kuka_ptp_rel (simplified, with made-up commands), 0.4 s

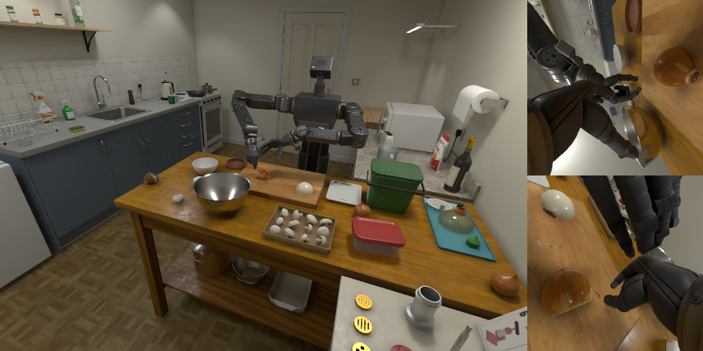R joints 106 54 -123 101 84 -33 19, 564 -220 109, 0 0 -100, 85 53 0, 7, tips 12 25 104, 13 53 105, 5 37 62, -8 34 56, -18 33 50. L joints 78 17 -86 98 36 -37 -18, 561 -137 184, 81 -18 -56, 19 98 -4, 81, tips 13 14 101, 17 -91 103, 3 -94 103, -11 -94 100, -23 -90 84. Torso joints 791. Base. Camera 1723 242 693, -84 -30 -46, -35 94 3

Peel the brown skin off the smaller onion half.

R: PTP_REL {A1 -0.30, A2 0.00, A3 0.15, A4 -0.42, A5 0.81, A6 0.11, A7 -0.84}
R: GRIP(7.3)
L: PTP_REL {A1 -11.79, A2 -3.67, A3 -1.01, A4 3.95, A5 -16.45, A6 -5.86, A7 5.72}
